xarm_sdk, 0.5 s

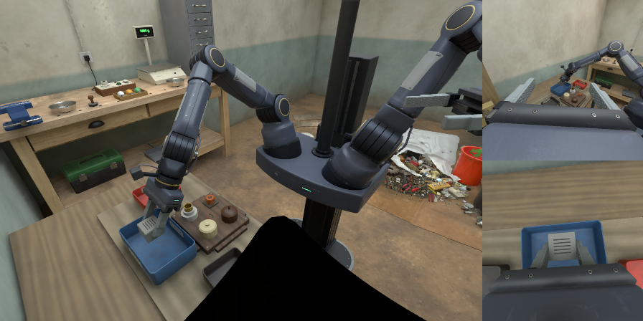R 674 -113 105, 54 0 -84, -1 -100 0, 48. L 304 327 433, 63 -77 -7, -77 -63 -7, 110. Base. Camera 816 380 591, -59 -60 -54, -71 71 -2
right.set_servo_cartesian([674.1, -112.5, 104.9, 180.0, -32.5, -0.3])
right.set_gripper_position(375)
left.set_servo_cartesian([304.2, 326.6, 433.1, -135.6, -84.4, -95.2])
left.set_gripper_position(850)
base.move(0.0, 0.0, 0.0)

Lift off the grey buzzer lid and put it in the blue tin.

right.set_servo_cartesian([700.4, -110.1, 98.2, 179.8, -32.9, -0.7])
right.set_gripper_position(299)
left.set_servo_cartesian([303.8, 326.8, 433.1, -134.9, -84.3, -95.9])
base.move(0.1, 0.0, 0.0)
